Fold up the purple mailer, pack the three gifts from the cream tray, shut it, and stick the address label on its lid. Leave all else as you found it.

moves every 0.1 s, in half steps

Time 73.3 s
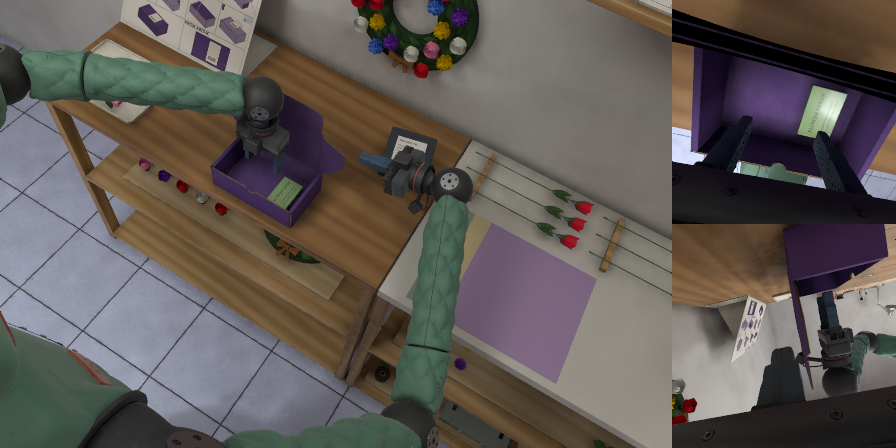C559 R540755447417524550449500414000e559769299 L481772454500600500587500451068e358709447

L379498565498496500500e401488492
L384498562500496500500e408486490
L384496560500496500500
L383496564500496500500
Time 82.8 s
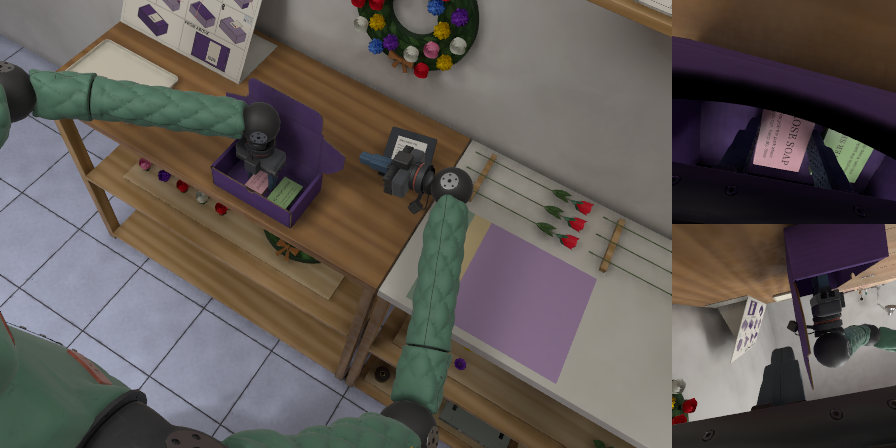C559 R540755447417524550449500414000e559769299 L483794453500600499586499449050e358718444

hold
L496496499
hold
hold
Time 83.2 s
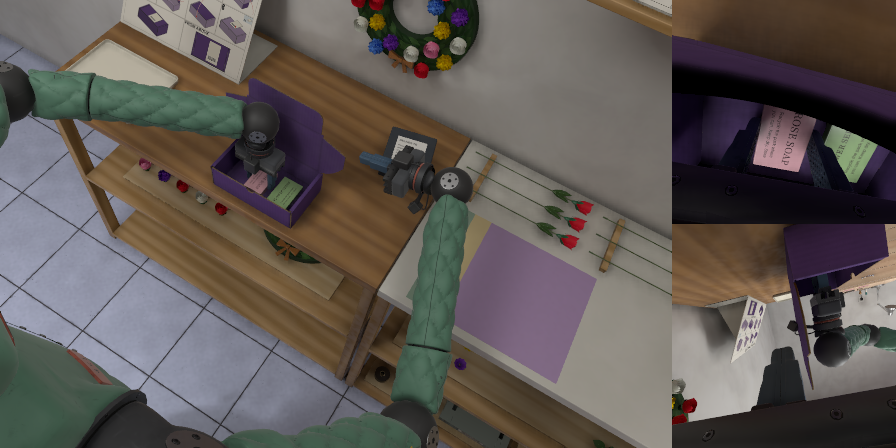C559 R540755447417524550449500414000e559769299 L483794453500600500586499450050e358718444

L499498498500500500509
hold
hold
hold
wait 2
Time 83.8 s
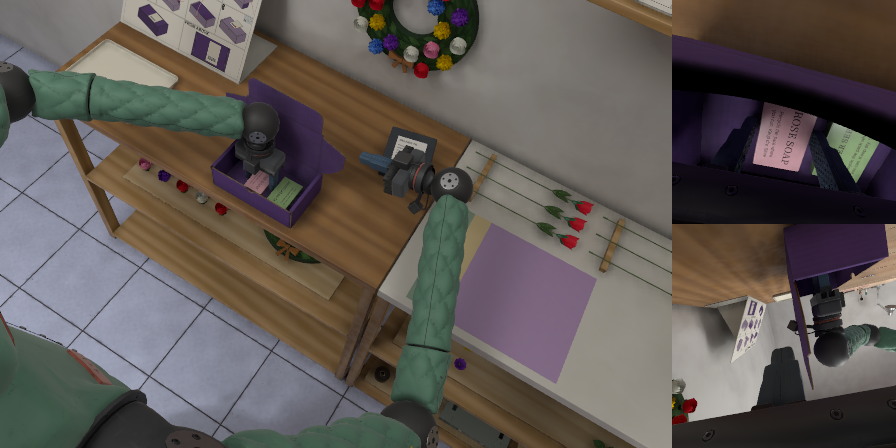C559 R540755447417524550449500414000e559769299 L483794453500600499586500450059e358718444

L498468500
L498420500
L488396505500496500497e492454515
L468404515500490500500
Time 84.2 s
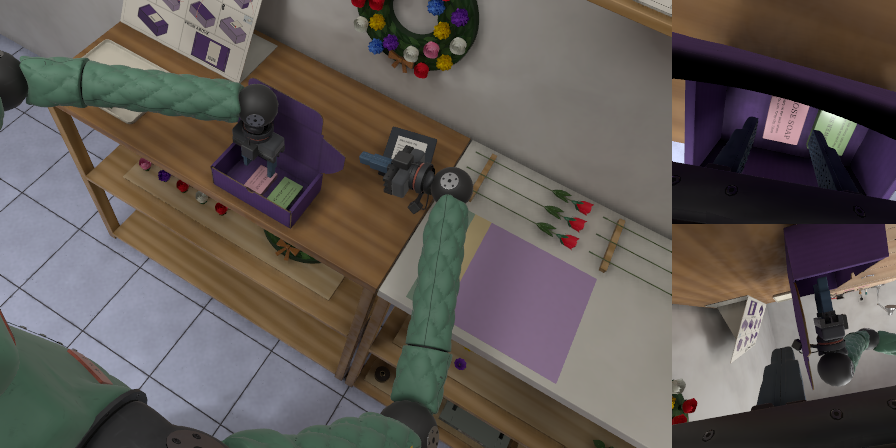C559 R540755447417524550449500414000e559769299 L481778454500600500587500451056e356712446

L439436530500480500497
L410470546500468500500
L392492556500460500497
L387498559500458500500e413490485
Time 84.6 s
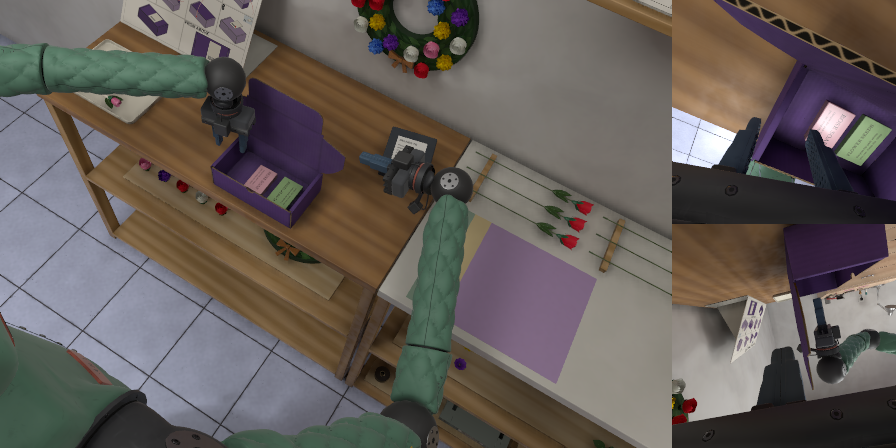C559 R540755447417524550449500414000e559769299 L462773465501600500596499474050e340708444

L389496557500460500497
L389496559500458500500
L391498558500458500497
L391500559500454500500e433490477
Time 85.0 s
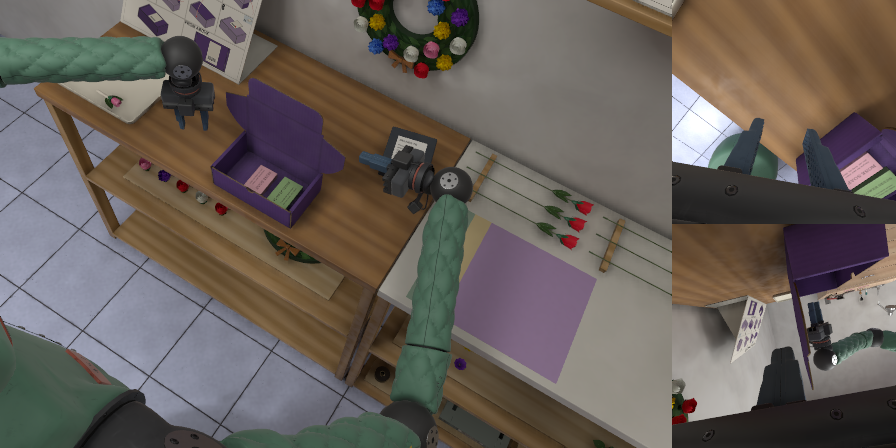C559 R540755447417524550449500414000e559769299 L439773478501600500600499505044e320705440

L392500560500454502497e441488479
L392500562500454502500e446490478
L392500560500454500497e450492477
L390498561502452500500e450494475
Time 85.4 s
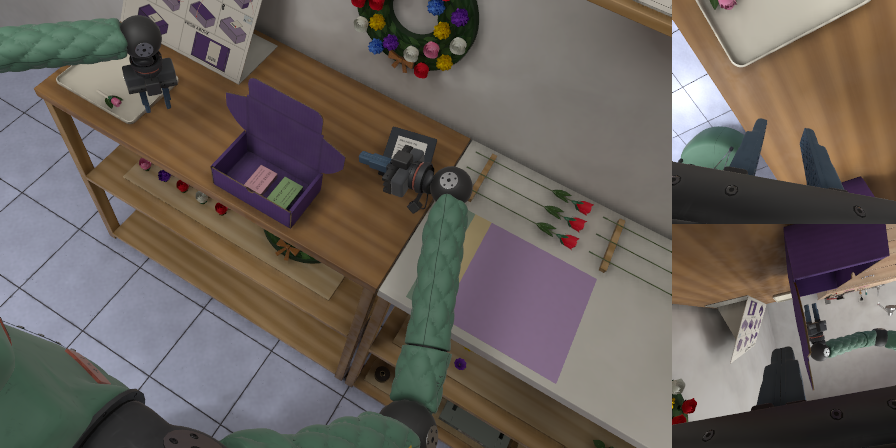C559 R540755447417524550449500414000e559769299 L415773491501600500592499539038e305702434

L393498558502454500497e460494480
L394498560500454500500e464492481
L392498562500454500497e469494482
L392500560500454500500e477496486
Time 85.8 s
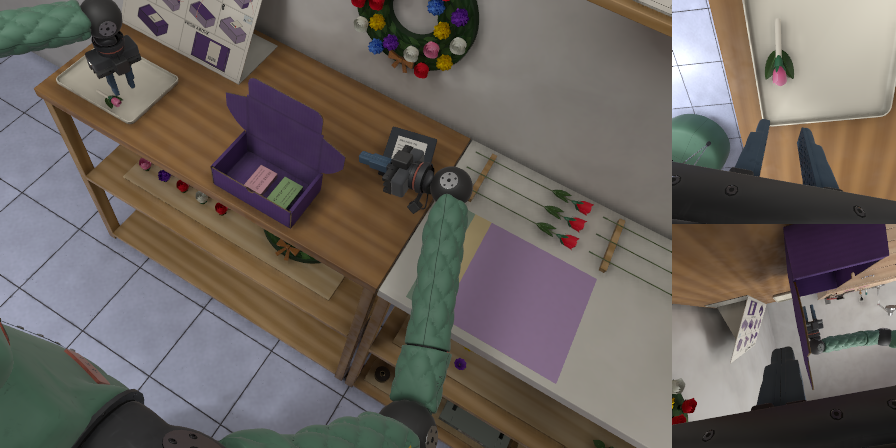C559 R540755447417524550449500414000e559769299 L392774505501600500574500568032e294699428

L400504556501456502497e484498490
L407508553501458502500e488500491
L431526537500470500497e500510498
L465550518500486500500e514522503
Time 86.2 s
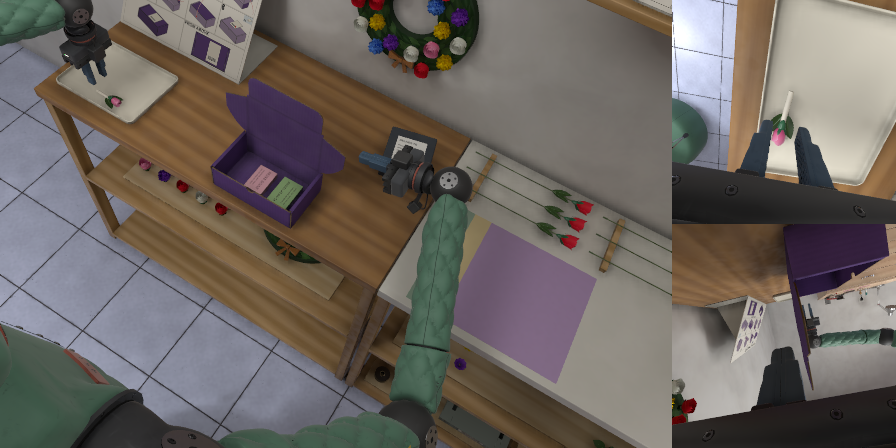C559 R540755447417524550449500414000e559769299 L375779515501600500554500584026e288698425

L486552505
L499526498502500500500
L503500497
hold
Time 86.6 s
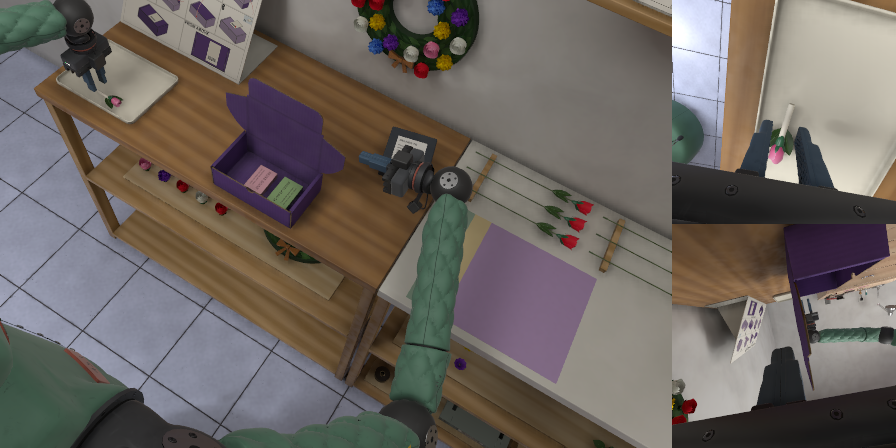C559 R540755447417524550449500414000e559769299 L374784515500600500553500585026e289700424

L501496496500500500497
L500506498500502500500
L504524501500506500500
L506536501500510500504
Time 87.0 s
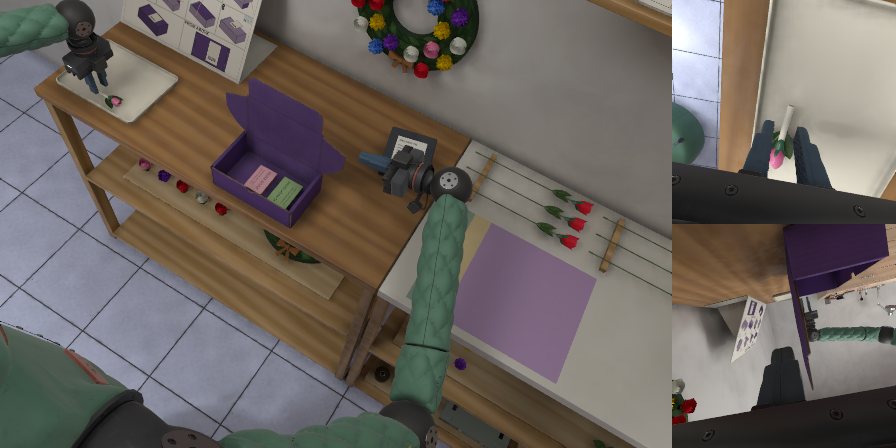C559 R540755447417524550449500414000e559769299 L374788516501600500556500583023e290701425

L506540501500510502500
L502530500501508502500
L502512499502504500500
hold
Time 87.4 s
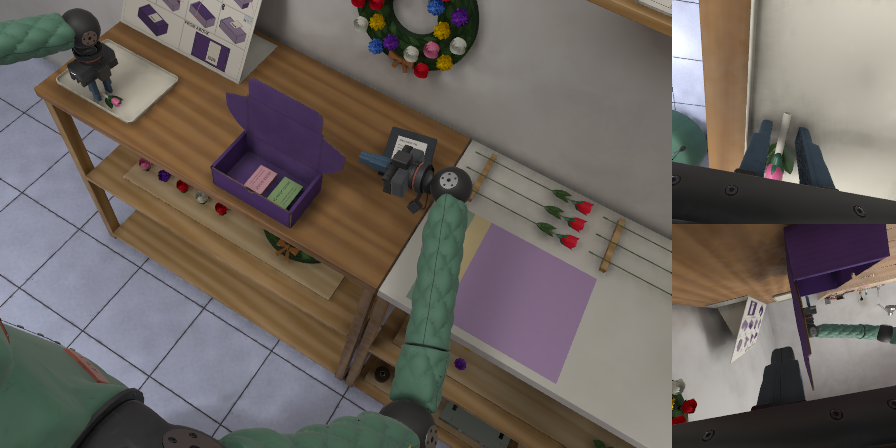C559 R540755447417524550449500414000e559769299 L375794516500600500559500581027e292704425

hold
L501496496500500500497
L501496496500500500496
L500496498
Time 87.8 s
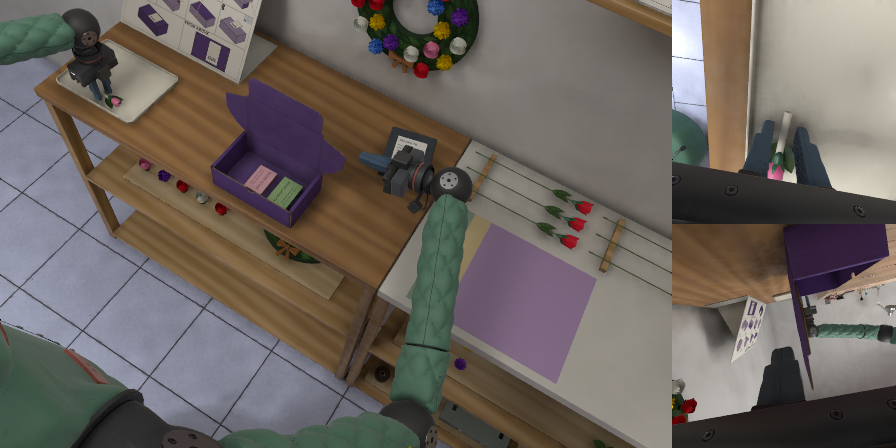C559 R540755447417524550449500414000e559769299 L375794516500600500559500581023e292704425

L500496498500500500497
hold
L500496498500500500497
hold
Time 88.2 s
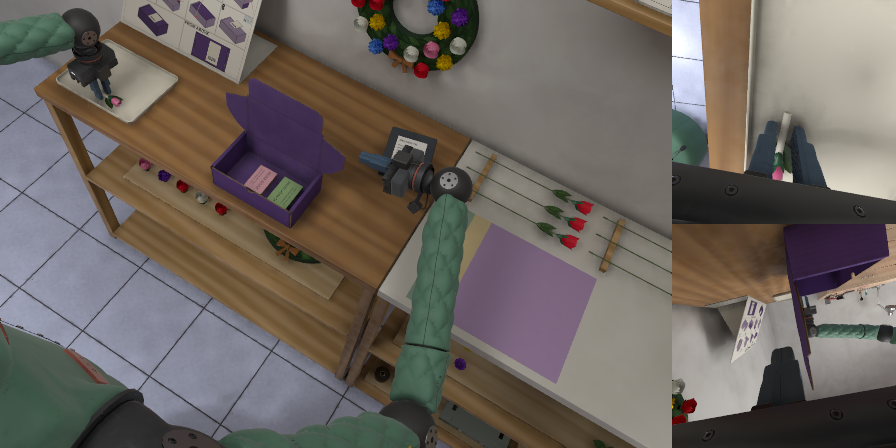C559 R540755447417524550449500414000e559769299 L375794516500600500559500580017e292704425

L501496496500500500497
hold
L500496498502500500497
hold
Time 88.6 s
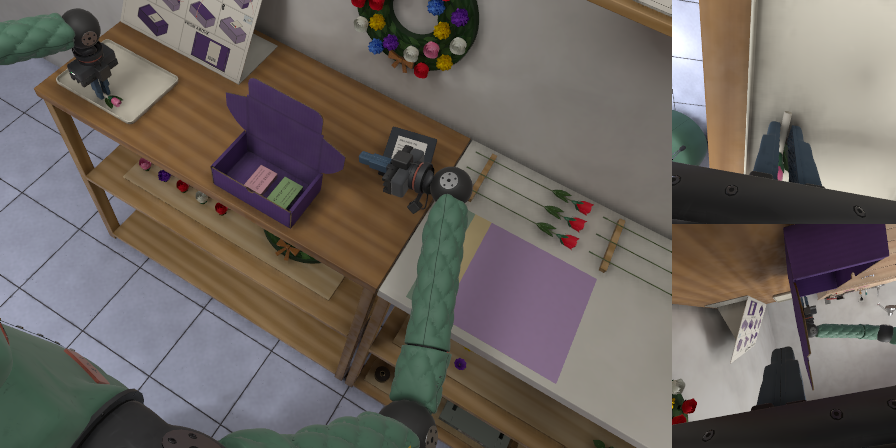C559 R540755447417524550449500414000e559769299 L375794516500600501559500580011e292704425

L500496498500500500497
hold
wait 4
L501496496
L501496494
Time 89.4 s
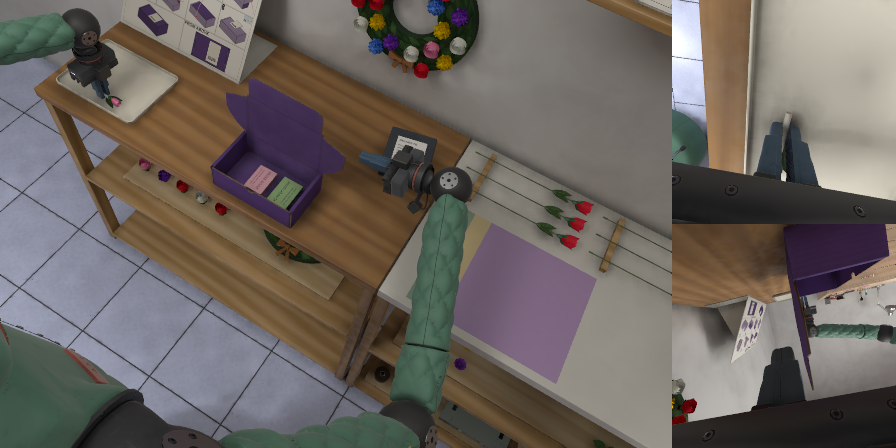C559 R540755447417524550449500414000e559769299 L375794516500600500559500580006e292704425

hold
hold
hold
L505460497
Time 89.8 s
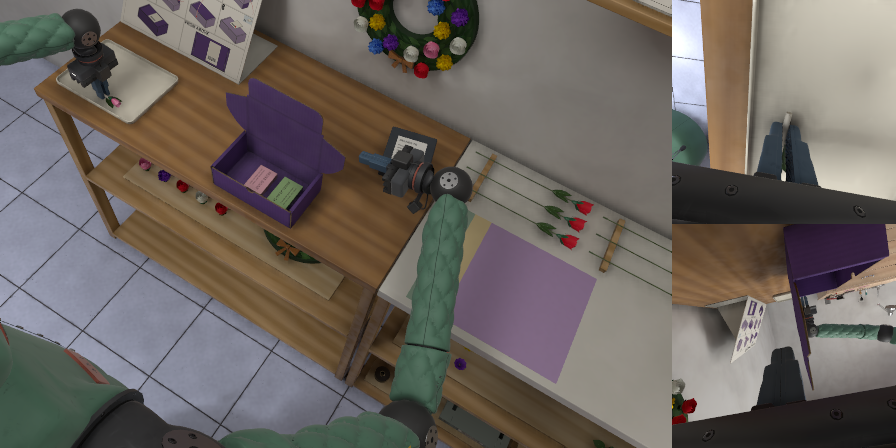C559 R540755447417524550449500414000e559769299 L375793516500600500559500580006e292704425

L512428493500502500500e506480510
L539428475500516500500
L566450457500532500500
L594466443500542500500
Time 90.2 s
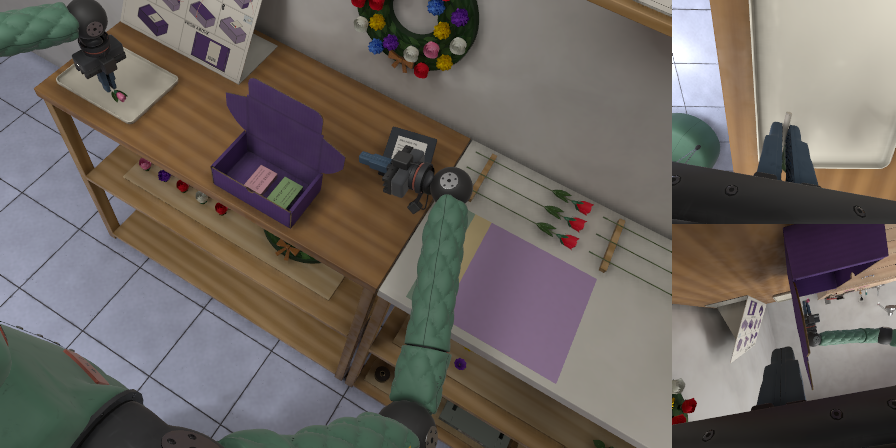C559 R540755447417524550449500414000e559769299 L385781510500600500571500570006e292700426

L608474436500546500500e547510528
L614480431500548500500e556510532
L614478429500550500500e562512534
L614476429500550500500e566516533
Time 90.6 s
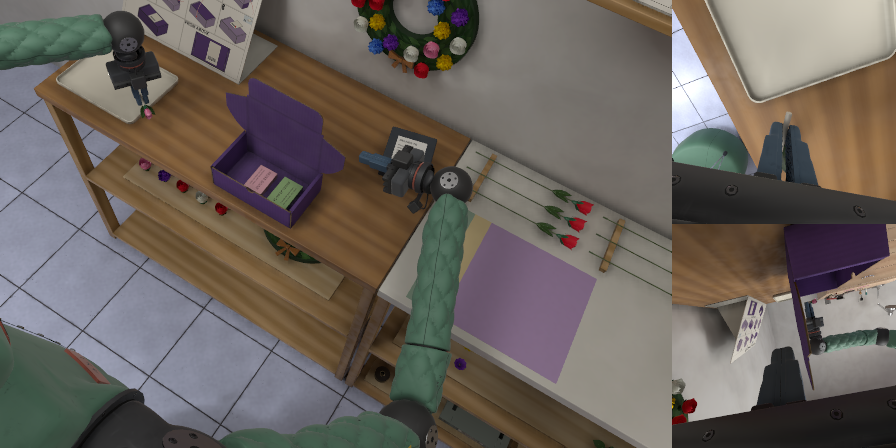C559 R540755447417524550449500414000e559769299 L409777496500600501592500540006e300701431

L610478430500548500500e570516534
L612478431500548500500e574518533
L614478431500550500500e582516535
L614478431500550500500e586514534
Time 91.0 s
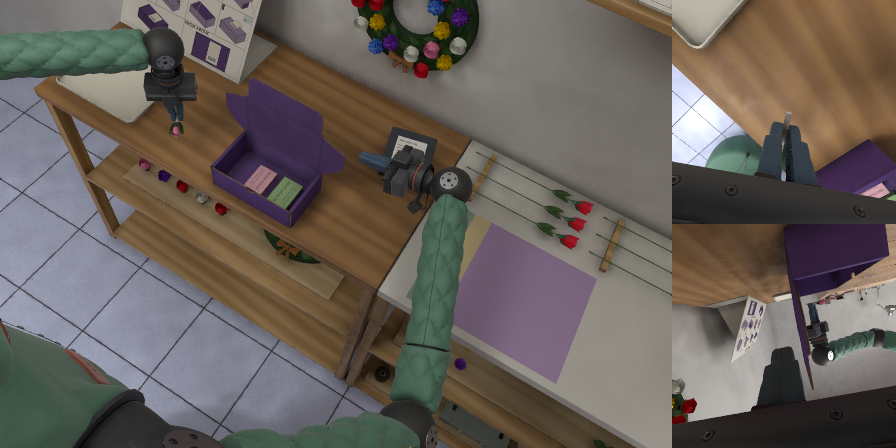C559 R540755447417524550449500414000e559769299 L433773481500600501600500505006e313703437

L611480433500548500500e591512533
L616486432498550500500e600514531
L614492438498548500500e606518528
L613498441500548500500e609516525
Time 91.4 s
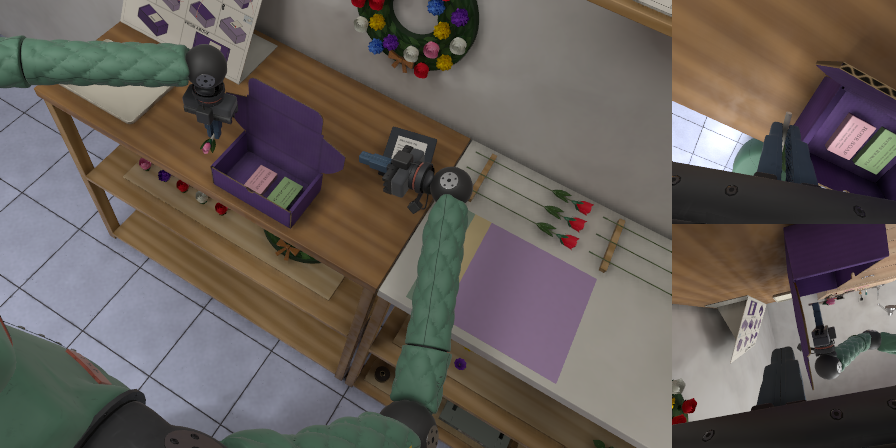C559 R540755447417524550449500414000e559769299 L458771468500600500595500469006e331705443

L610508445500548500500
L582530459500534498500
L543556476500518498500
L515576489
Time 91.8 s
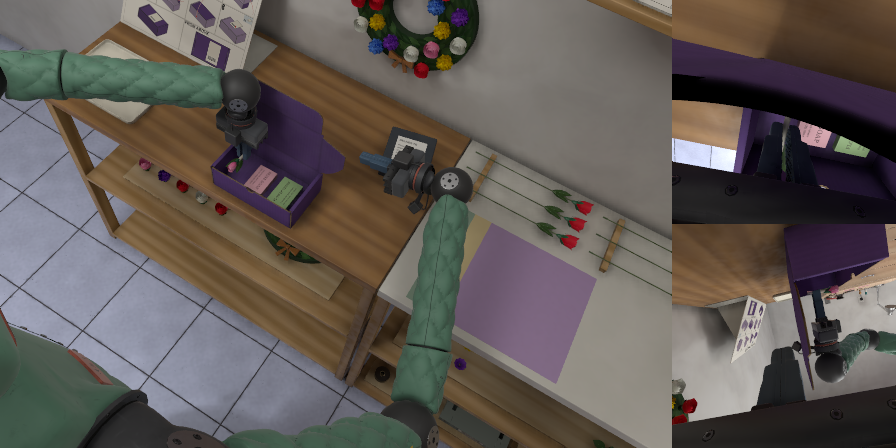C559 R540755447417524550449500414000e559769299 L473780460500600500586500449006e347710445

L503582497500502500500e525538492
L496568499
L499548498
L499526498
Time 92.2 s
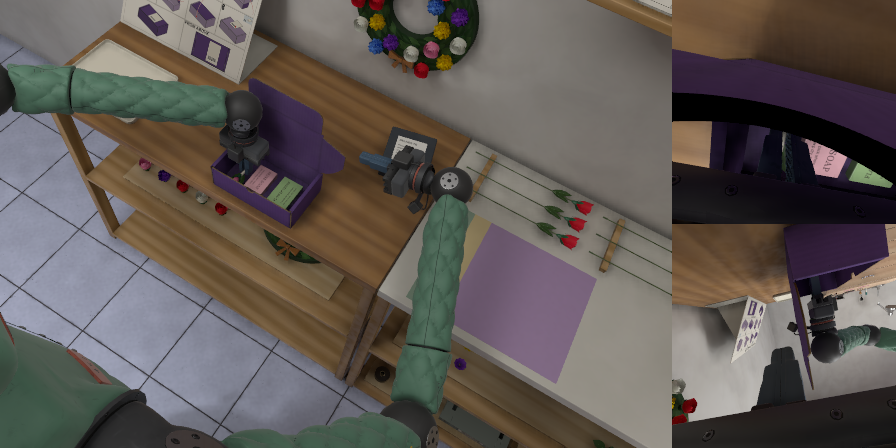C559 R540755447417524550449500414000e559769299 L473794460500600500586500449006e349716444

hold
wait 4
L498496500
hold
L498498500
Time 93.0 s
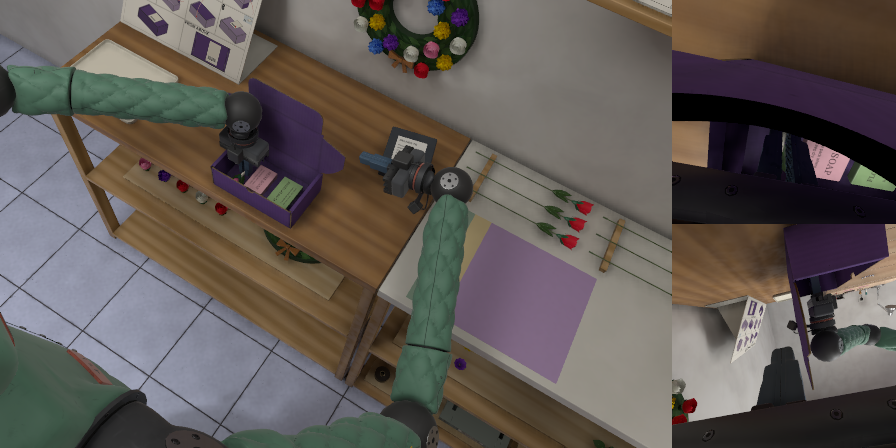C559 R540755447417524550449500414000e559769299 L473794460500600500586500449006e349717443

L498498500
hold
hold
L499496498500500500510
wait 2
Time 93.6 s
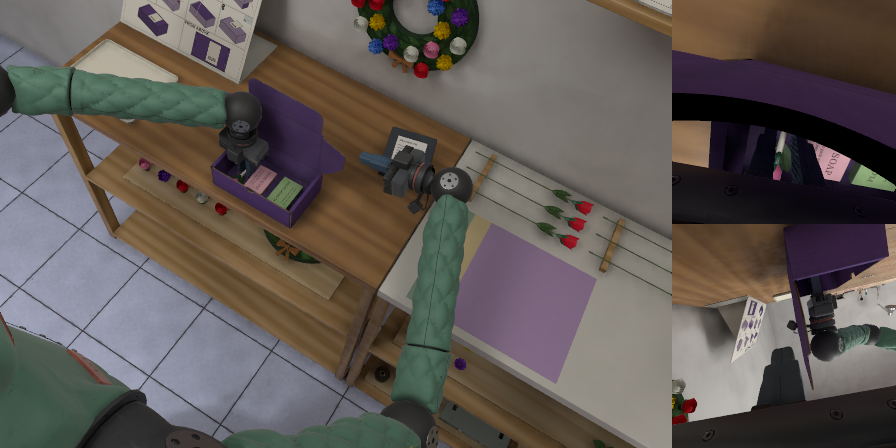C559 R540755447417524550449500414000e559769299 L473794460500600500586500449016e349717443

hold
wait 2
L498470500
L498422500
L492394500499498496507e489458512
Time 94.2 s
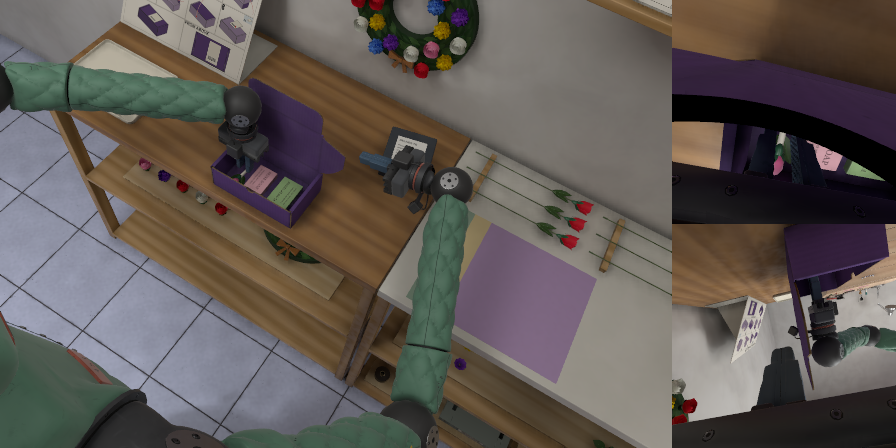C559 R540755447417524550449500414000e559769299 L473787461500600500586500449016e348714444

L478392499494494492500
L453412505487486485517
L432440508480476474500
L426460515474466471497
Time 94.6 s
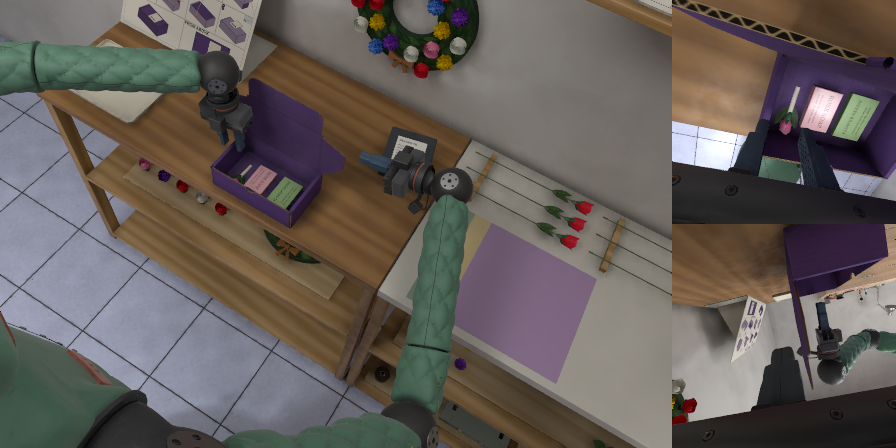C559 R540755447417524550449500414000e559769299 L464768462512599493590486458033e333708443

L436474519467456475500
L453480521464452479497e438512474
L459482525462450478500e441510473
L464480522464452479497
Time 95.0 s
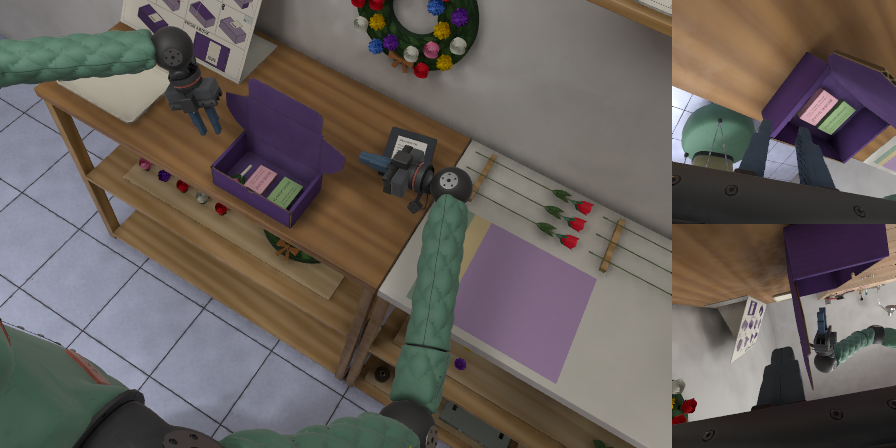C559 R540755447417524550449500414000e559769299 L453764466534591476593464496027e315709436

L465478524462452480500
L480478524455458483500
L496478526448466485500
L508478527444470486500
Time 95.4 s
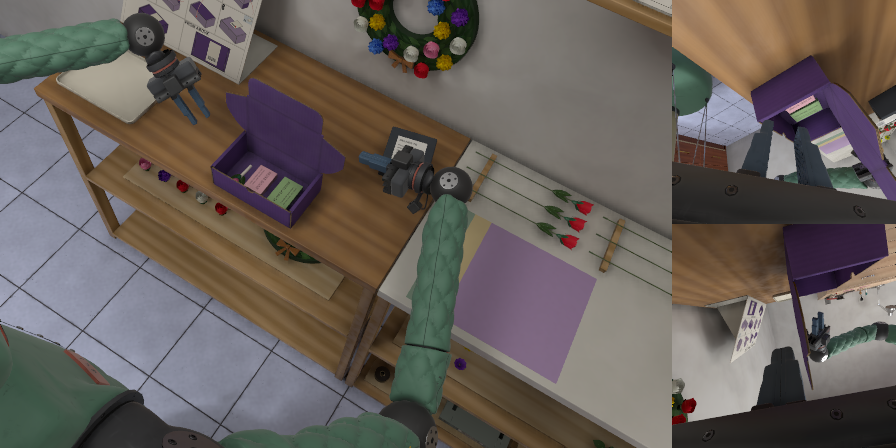C559 R540754447417525550449500414000e559769299 L448760472554575462583459538024e307713432

L512478528446472487500
L511476530444472486500
L510474527446474487500
L509472529444472486508
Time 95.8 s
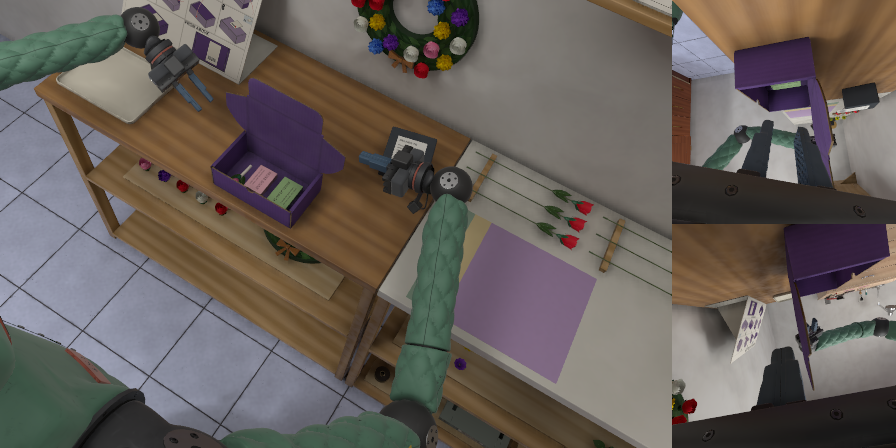C559 R540755447417524550449500414000e559769299 L450755479570550449569474568024e310719431

L509474531444472486500e526536496
L523480530451474488512e536534503
L545488526461480490500e552536507
L546494513477488492500
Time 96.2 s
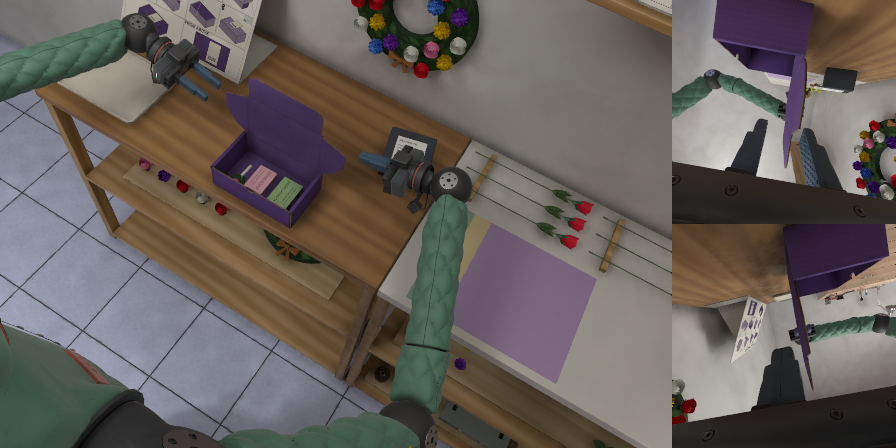C559 R540755447417525550449500414000e559769299 L455751486582525449553497585036e315726430

L526496502491494496500
L504496499498498500500
L499496496
hold
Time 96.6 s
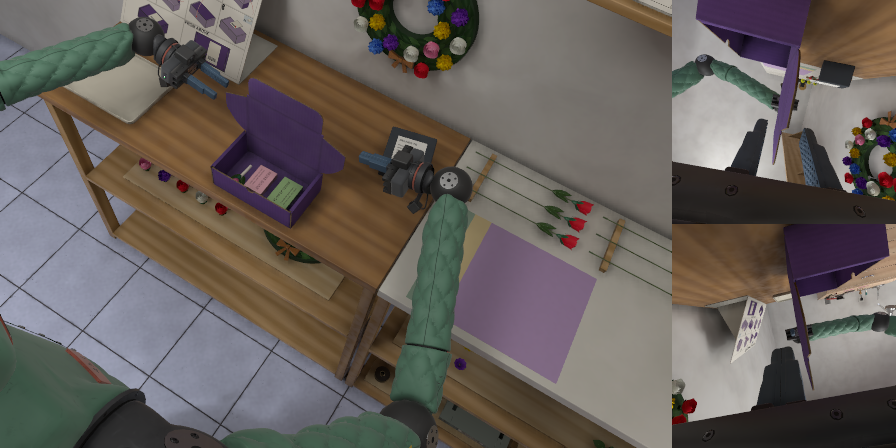C559 R540755447417524550449500414000e559769299 L458751487584521450551500586036e317727430

hold
hold
L505498495
hold
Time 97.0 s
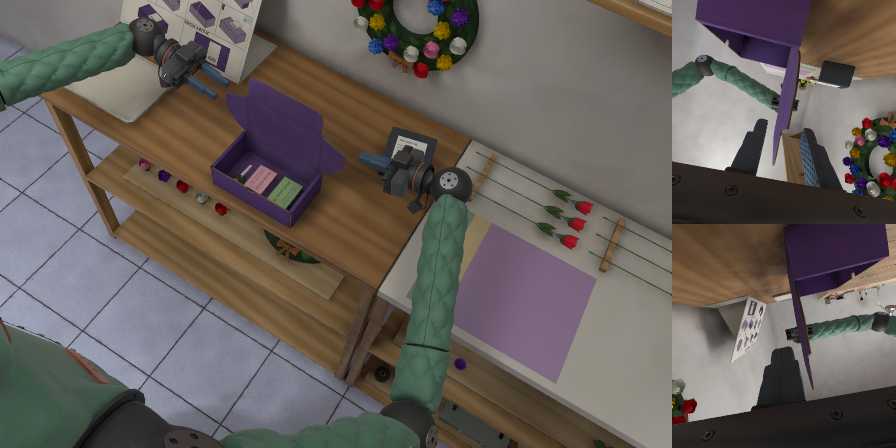C559 R540755447417524550449500414000e559769299 L459752487584521450551500586036e318728430

hold
hold
L527502484500502500500
L553510470500504500500
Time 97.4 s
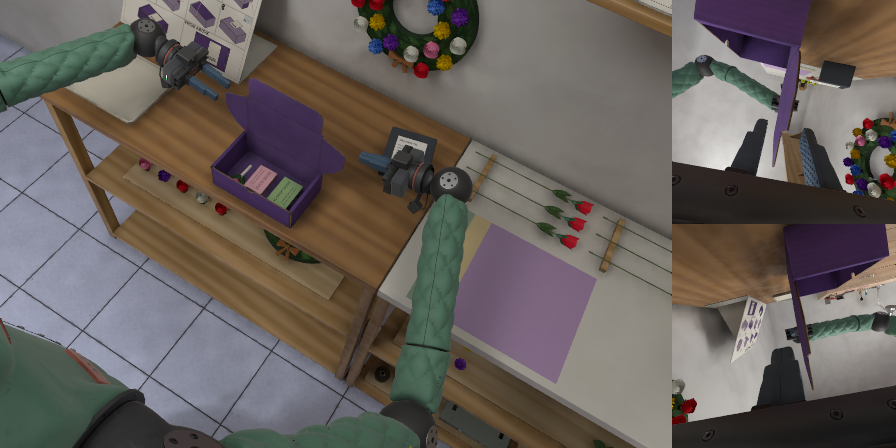C559 R540755447417525550449500414000e559769299 L461752486584521450552500586036e319728430

L563514462
L559512463
L555510462e544516507
R497496497 L550508465502500500464e541512508
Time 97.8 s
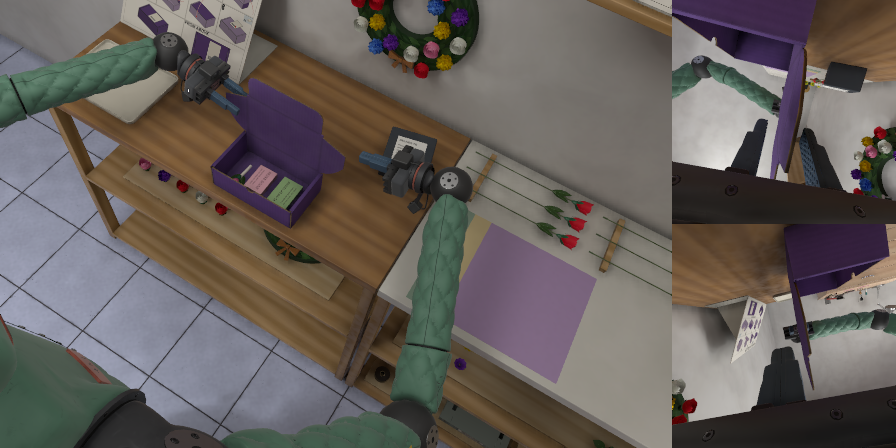C559 R540755447417524550449500414000e559769299 L473756478583521448553500585036e326732431

R481502503 L530502477e533510506
R462508511 L511500490e524508504
R453508517500502500500 Le518506502
R452506513501502502515
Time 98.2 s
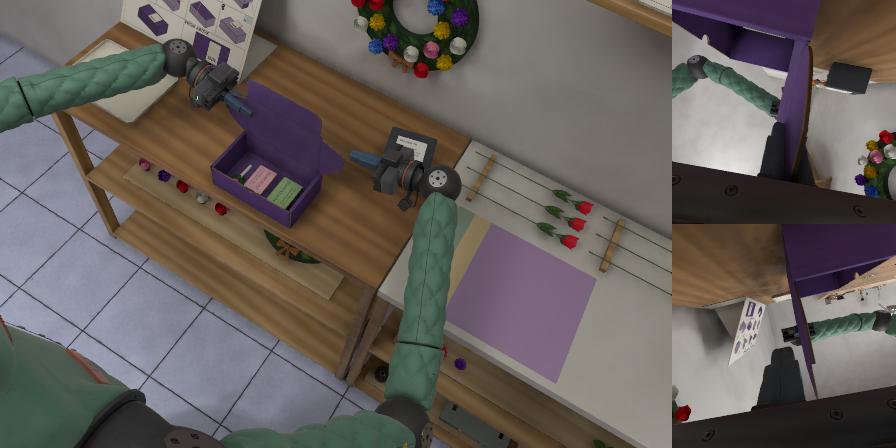C559 R534756450417524550448500414000e556770300 L477756476583521449553500585003e328733431

R456502485504502507500
R458498461507502512537
R453496466511500515500
R441492489512498517508
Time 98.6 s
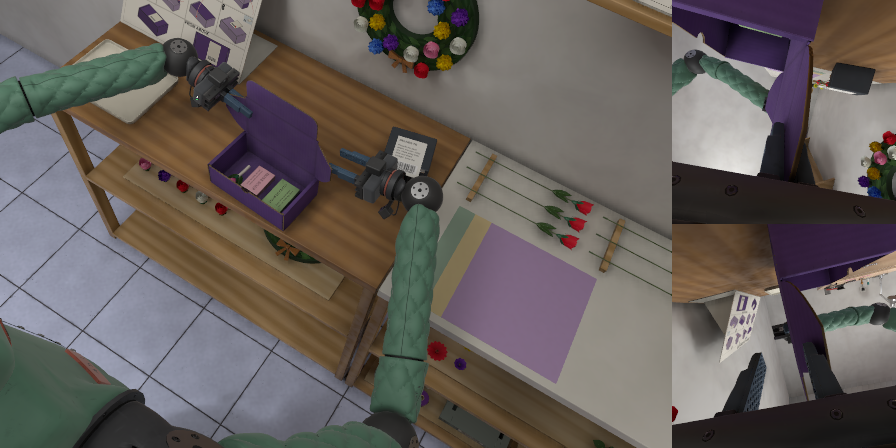C559 R524757445416516552447500415042e550777295 L477756475582521447554500584003e328733432

R433492514510498519500
R434490527509500515504
R433488531506500510500 L503498497500498500500
R438488528503500505490
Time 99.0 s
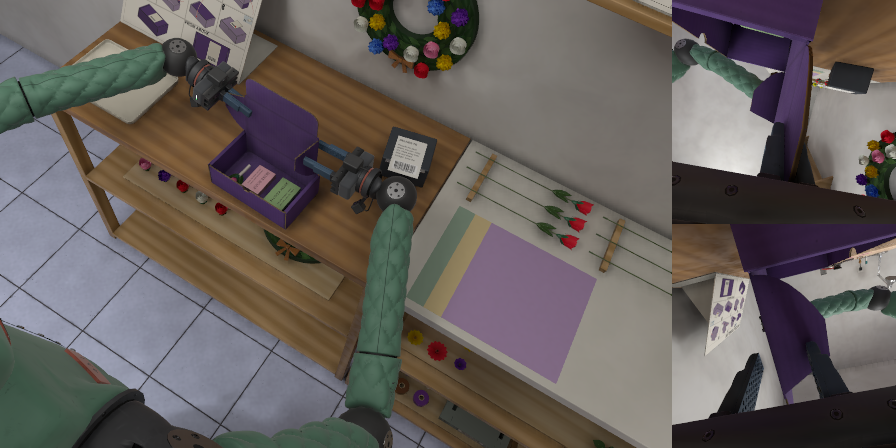C559 R510755450415504552448500415048e540783299 L477756476583521447554500584003e328733432

R447492530
R459496533500500500466
R482498533
R498498524
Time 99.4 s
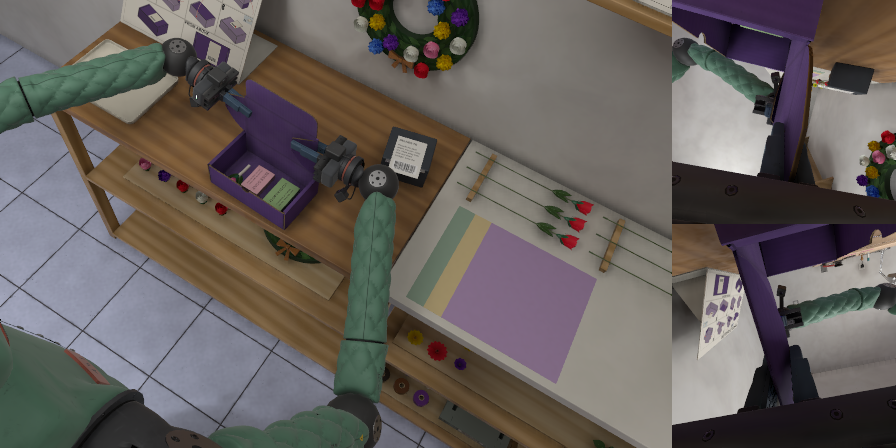C559 R502755457415503552448500415014e535783306 L477756476582521447554500584003e328733432

R503496513500500500486
hold
hold
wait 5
L503498495500500500522
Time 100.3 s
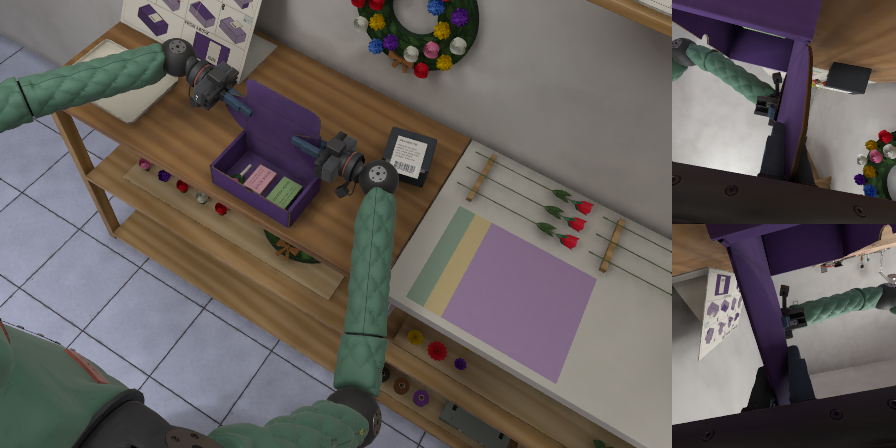C559 R502755459415504552448500414010e535782308 L477756476583521449553500585002e328733431

hold
hold
L501496496
hold
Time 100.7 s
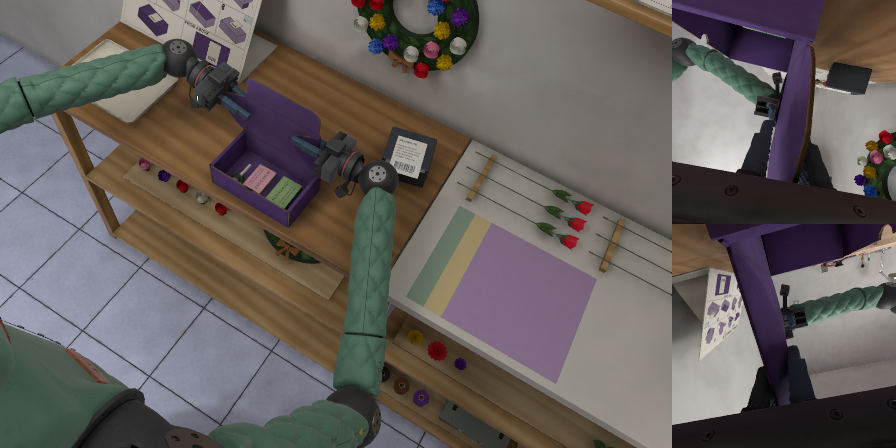C559 R502755459415503552448500415010e535782308 L477756476583521449553500585024e328733431

hold
hold
hold
L488494505
L464488520
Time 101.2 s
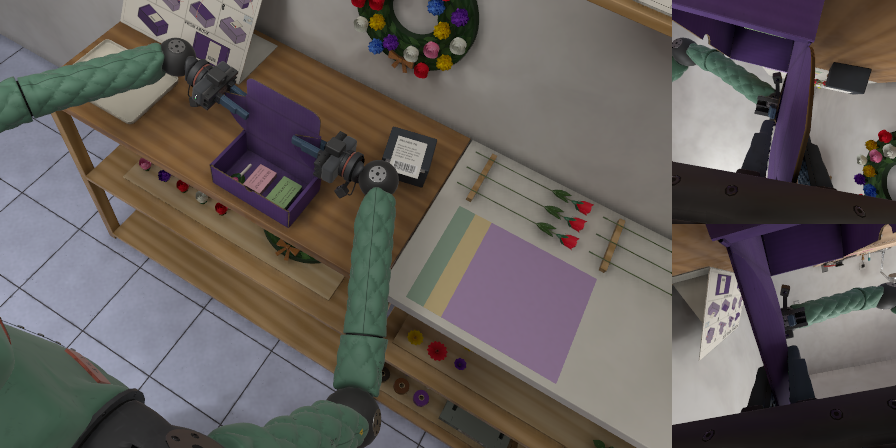C559 R502755459415503552448500415010e535782308 L476756477583521448553500585024e328733431

L447488530501500502500
L443498529504500507500e486478507
L452508511508500510500
L457512489507500512500
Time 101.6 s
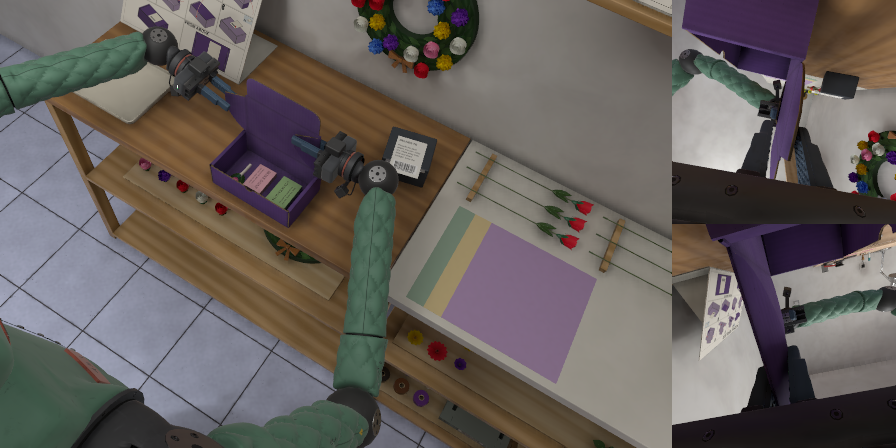C559 R502755459415503552448500415010e535782308 L464757482582527449553500585024e321728431

L470512464506500510500
L480504448
L497500435
L516498436
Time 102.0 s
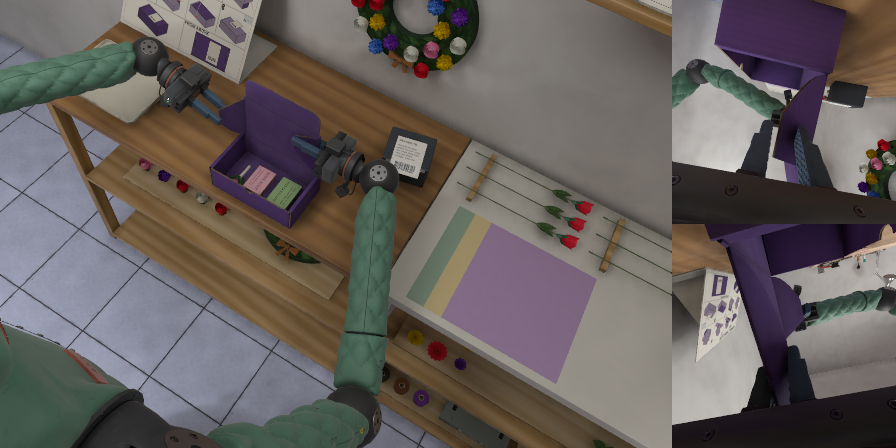C559 R502755459414504550450500414010e536782308 L461758471581531450552500585025e312727428

L528494451
L535484476
R496498493509502496500 L526488486509502496500
R488500481524502487500 L506502483524502485500e501512494
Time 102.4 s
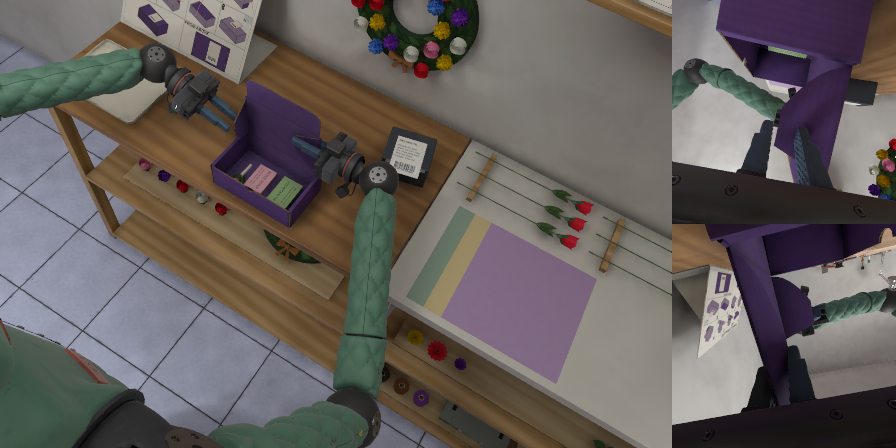C559 R502755458415503552448505415010e535782307 L467757466581532451553495585024e314728428

R481502470534502480500 L491514477534500480500
R479504468536500478500 L487516478536500478500
R481508469539498477500 L488520481536500478500
R482514471539498477500 L492526482537500476500
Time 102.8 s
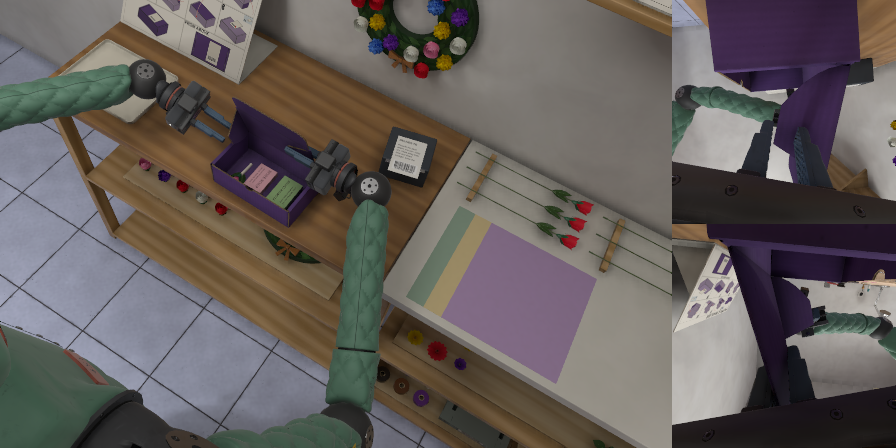C559 R499756452416504554451536421010e532786301 L464762462587529460549464579024e307732423

R484518473538498479500 L494526484537500476500
R484520473538498479500 L495526486537500476500
R484520473538498479500 L495524488536500478500
R484522473539498477500 L497526489536500478500
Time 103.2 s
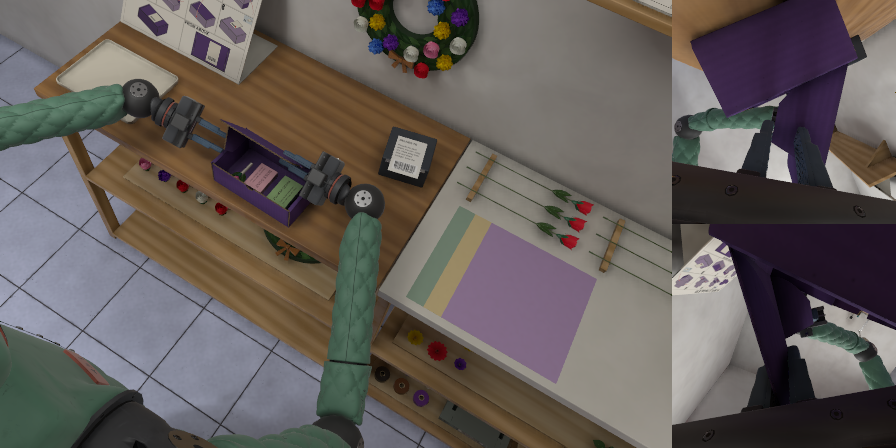C559 R496760447416503555459564435010e528790296 L462768460591524467541436565024e304740415

R487518478529498482500 L498520491529500482500e506536477
R493508488515498491500 L501508494515500491500
hold
L502496499
hold
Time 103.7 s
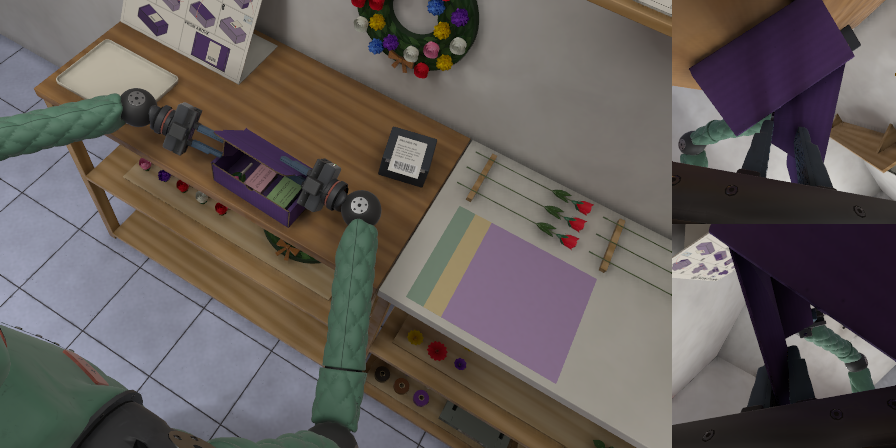C559 R495762446417503555463572441010e526792293 L462770459593522469536427558024e303744412

R497500497 L491482502497498505503
L471456509494494515500
L468434513491488529512e470426530
L488430505488484540500e487432536
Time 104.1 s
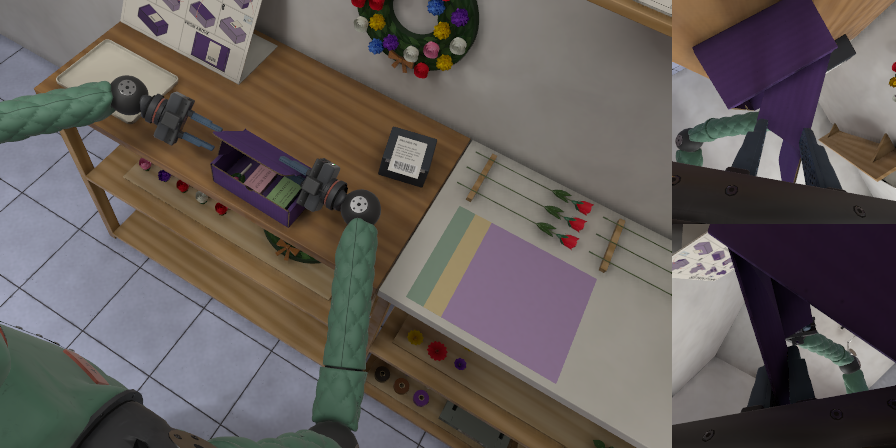C559 R494762446416503555464572441010e526791294 L457763461591530472541434563036e297735415

L504432501484482548508e509446539
L508432500484480550500e528464538
L508432502483480551507e542476539
L511438497485480554500e556472549
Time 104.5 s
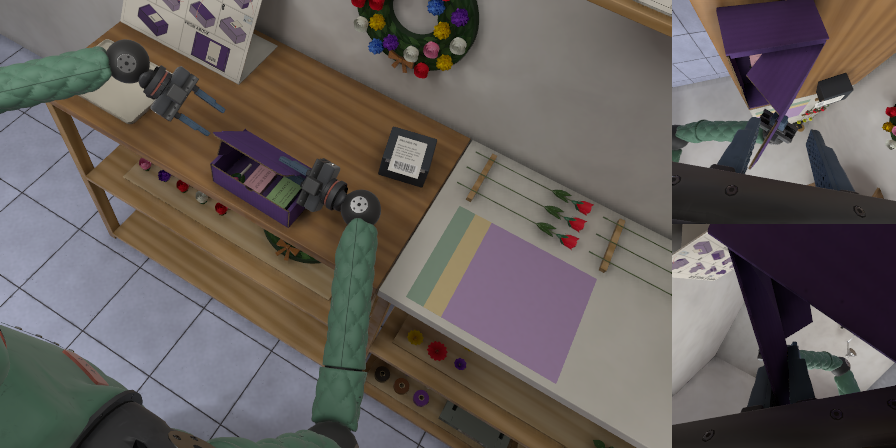C559 R494762446416503555464572441010e526791294 L458749462578558479551459576051e300725422

L518446494485482552504e568460558
L532468487489490545500
L544494482493496535505
L551506476494500533500
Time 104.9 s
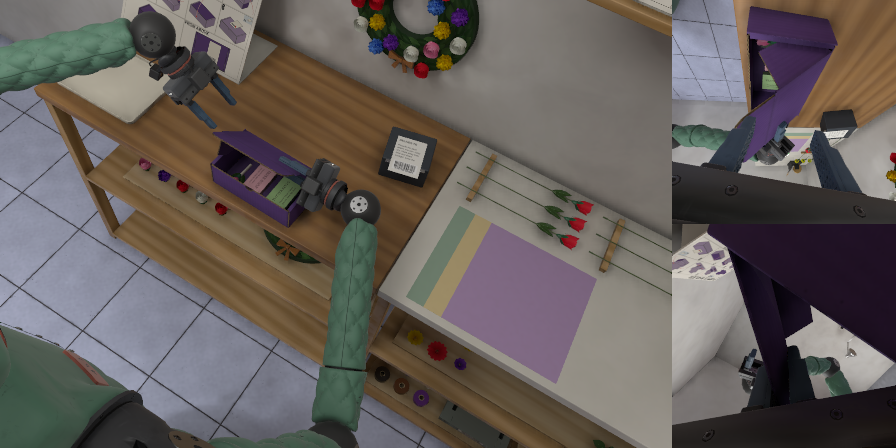C559 R494763446416503555464572441010e526792294 L464743460557579479554483582060e314718433

L551506478494500532504
L551506476494502533500
L549506475494502533504
L549504477494500532500
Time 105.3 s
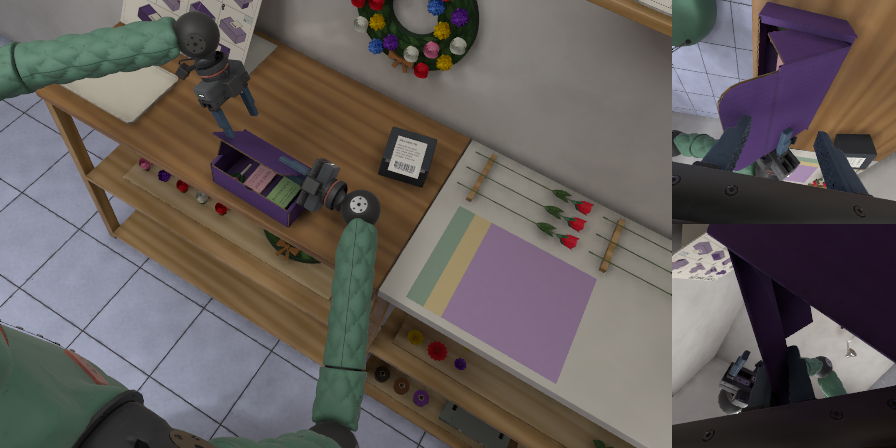C559 R494763446416503555464572441010e526792294 L475745455536590475557500582068e334716441

L548506479494500532504
L547506477494500532500
L543506476495500530510
L524512471505500514500
